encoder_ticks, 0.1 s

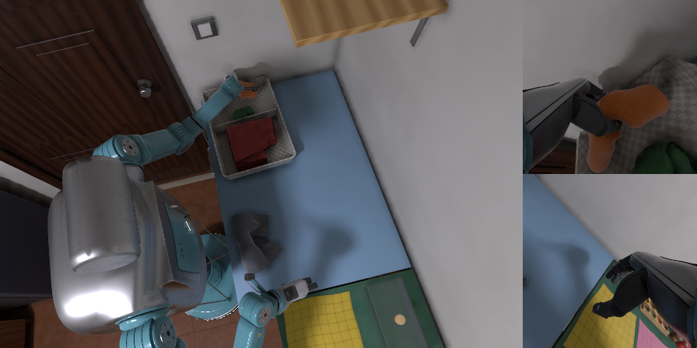R joints 18 51 -30 139 21 -85 52, 406 -237 993, 11 0 -99, 99 0 11, 56, tips 15 11 124, 21 82 125, 4 82 125. L joints 27 26 18 71 -23 -82 62, 445 629 897, 0 11 -99, -4 -99 -11, 16, tips 13 -30 124, 21 -62 125, 4 -59 125. Torso joints 383. Base. Camera 363 -256 2044, 5 37 -93, 95 -32 -7
2253,2628,1710,3628,2282,1084,2645,56,15,11,124,21,82,125,4,82,125,2358,2348,2250,2859,1788,1118,2757,16,13,-30,124,21,-62,125,4,-59,125,383,0,0,2048

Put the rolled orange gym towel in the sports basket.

2253,2628,1710,3628,2282,1084,2645,56,15,12,125,21,82,125,4,82,125,2357,2347,2247,2830,1781,1147,2773,1,15,-34,123,20,-59,124,4,-56,124,383,0,0,2048
